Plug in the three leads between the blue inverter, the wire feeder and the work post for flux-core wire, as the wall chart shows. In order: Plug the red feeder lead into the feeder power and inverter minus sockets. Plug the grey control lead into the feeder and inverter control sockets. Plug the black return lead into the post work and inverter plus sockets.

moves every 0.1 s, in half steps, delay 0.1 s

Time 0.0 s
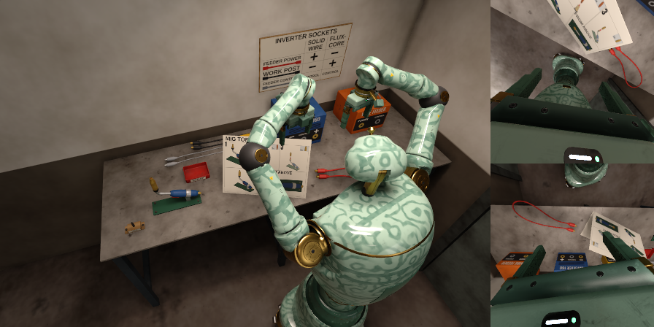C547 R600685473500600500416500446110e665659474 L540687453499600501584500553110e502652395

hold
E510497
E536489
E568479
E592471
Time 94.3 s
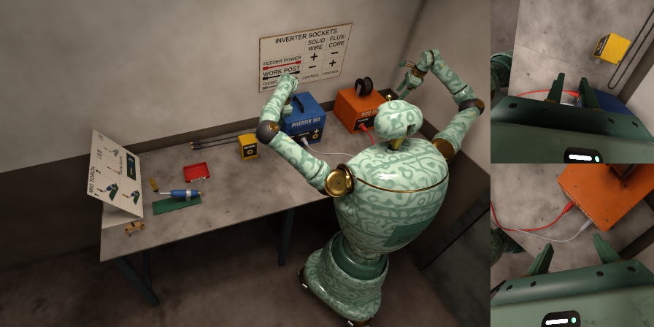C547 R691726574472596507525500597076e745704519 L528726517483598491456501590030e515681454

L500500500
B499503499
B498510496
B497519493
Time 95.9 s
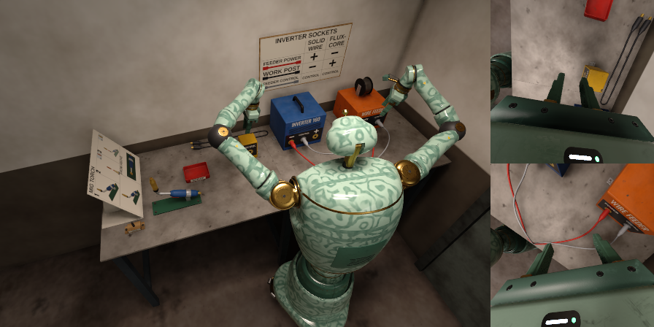C547 R657725540474596511539500592076e701704476 L488726509482598494471501596030e463681449

B494536487
B495529489
B497521492
B498512496
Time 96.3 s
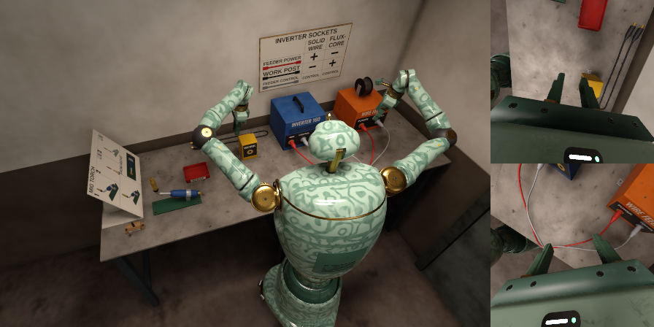C547 R649725533474596512543500590076e691704467 L478726507482598494474501597030e453681449

B499505498
B499508497
B499517494
B499526490
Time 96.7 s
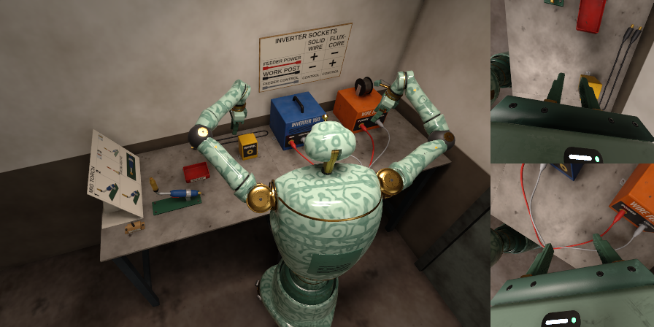C547 R647726531474596512544501590076e687704465 L477726508481598494475501597030e449680449

B499535487
B498544484
B498550481
B498555480
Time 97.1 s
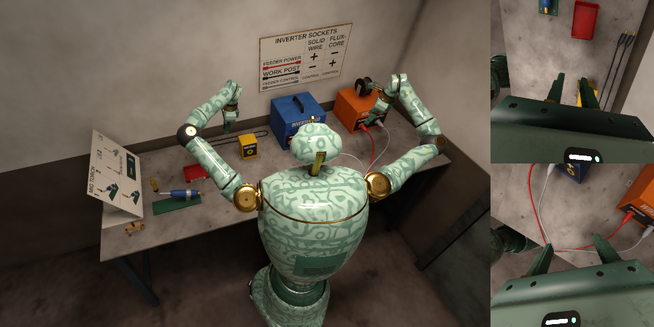C547 R636726525475596513547501588076e672704456 L465726509481598495479501598030e433681452

B498557479
B498558478
B498556479
B498553481
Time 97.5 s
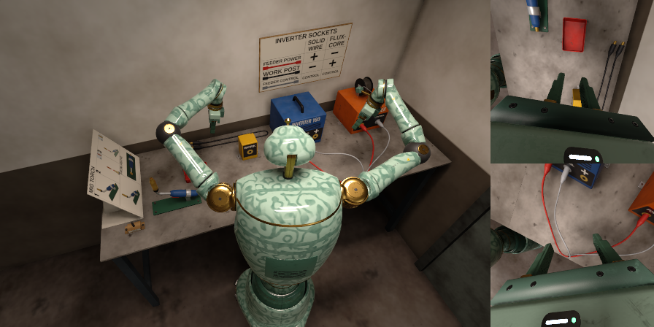C547 R619725516476596515553500585076e651704446 L447726511481598496486501599030e413681456

B498549482
B498543484
B498534488
B499524492
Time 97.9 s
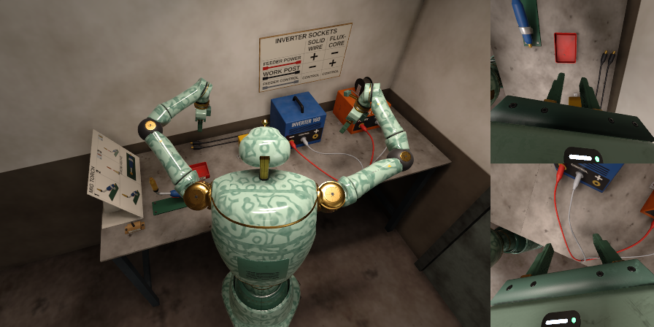C547 R605725510477596516557500582076e636704439 L433726514481598497491501600030e398681460

B499514495
hold
hold
hold
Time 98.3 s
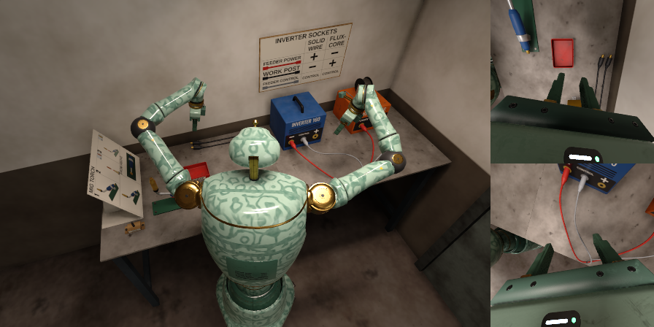C547 R602725509477596516558500581076e632704438 L430726515481598498492501600030e395681461

hold
hold
hold
hold
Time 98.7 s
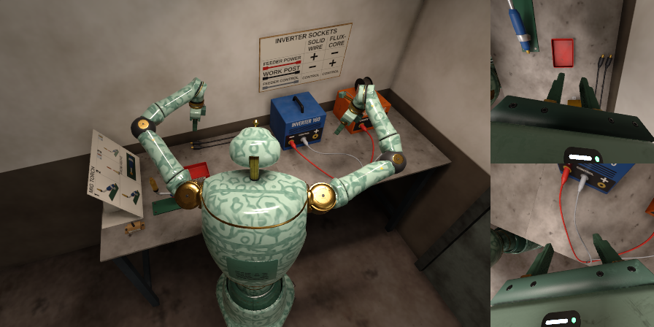C547 R602725509477596516558500581076e632704438 L430726515481598498492501600030e395681461

L495512514500500502500
L486526535500500506500
L477546563498498510500
L472562585501498512500
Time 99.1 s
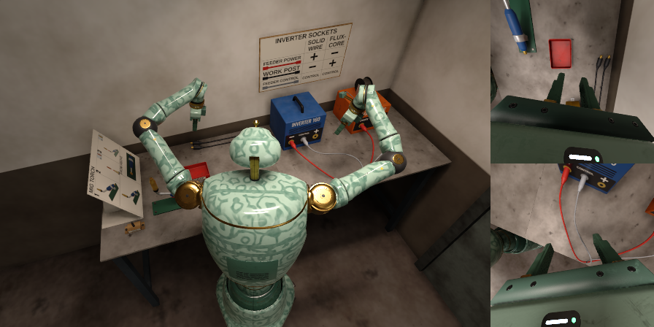C547 R602725509477596516558500581076e632704438 L428730520478598497492501600030e399683466

L466574596501500514500
L466578596501500516500
L470582585501500514500
L475586569502500510500
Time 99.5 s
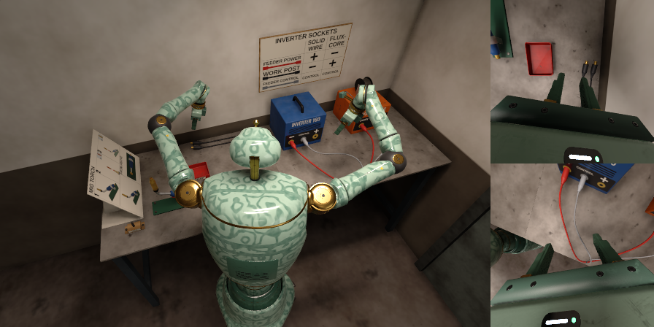C547 R602725509477596516558500581076e632704438 L422746541468595496490501600030e411693479

L482592545502500508500
L489596527
L493596516502500504500
L495592512
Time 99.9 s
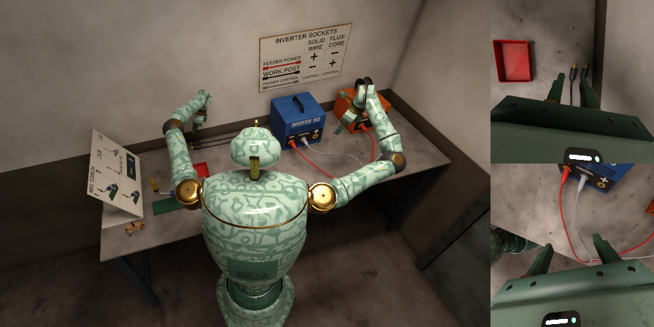C547 R602725509477596516558500581076e632704438 L418766550464593495490501599030e416706485

L496570510
L498546506
L500522502
L500506500
